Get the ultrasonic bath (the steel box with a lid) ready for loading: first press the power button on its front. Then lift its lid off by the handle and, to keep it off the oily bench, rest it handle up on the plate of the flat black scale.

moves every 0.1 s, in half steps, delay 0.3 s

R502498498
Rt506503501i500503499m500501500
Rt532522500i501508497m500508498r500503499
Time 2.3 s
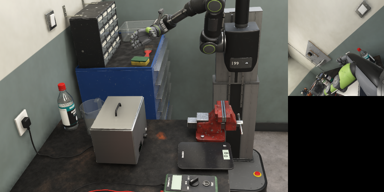C529 R488612591505498400400506495083t516498613i525600610m507602614r489602610l471598591e573581604

Rt551547488i502521488m499521491r498513494l497504498
Rt547568470i503526481m499527486r496521487l494508495
Rt515575458i503523481m498526484r494526481l490513489
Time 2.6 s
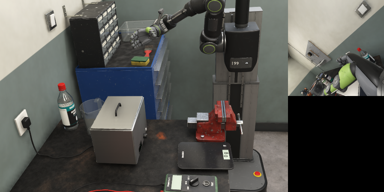C529 R488612591505498400400506495083t517498613i525601610m507602614r489602610l471598591e573581604

Rt491557465m499515489r495519484l490513487
Ri501504495m499508493r497511490l494506493
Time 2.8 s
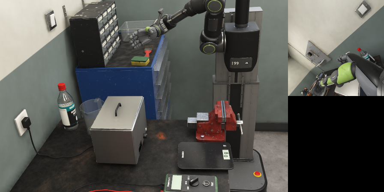C529 R488612591505498400400506495078t545515614i526608606m506610612r488605609l470598591e573581604

Rt487511494i501502498
Rt493499504i501495504m500480512r500492506
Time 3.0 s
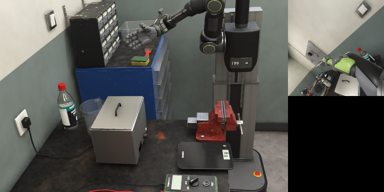C529 R488612591505498400400506495050t575561589i528624595m506629602r485619600l465604586e573581604

Rt492491511i502487510m500433510r502453517l502480511
Rt486485515i501479514m501413480r505420496l509447506
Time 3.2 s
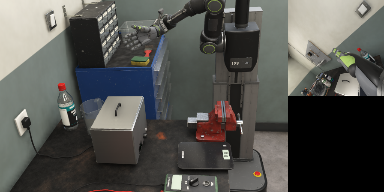C529 R488612591505498400400506495026t562589571i528628591m505635597r483629591l460611580e573581604

Rt481484512i501483510m501433456r505426463l513435481
Rt484488508i500489506m501471458r505457451l510452464
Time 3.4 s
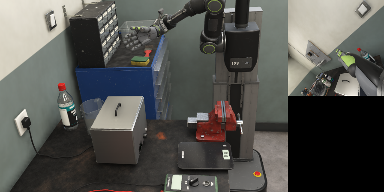C529 R488612591505498400400506495023t556591571i529627592m505633599r482629592l460609582e573581604

Rt491493503i500495503l506482465
Rt496496501l503499483
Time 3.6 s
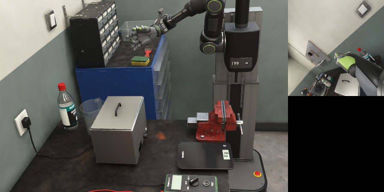C529 R488612591505498400400506495000t551584580i530616601m505575608r483586607l463589593e573581604

Rt497497501i500498501m500500495r500500496l501501494
R499506492500498502500t498498500m500501496e489504490
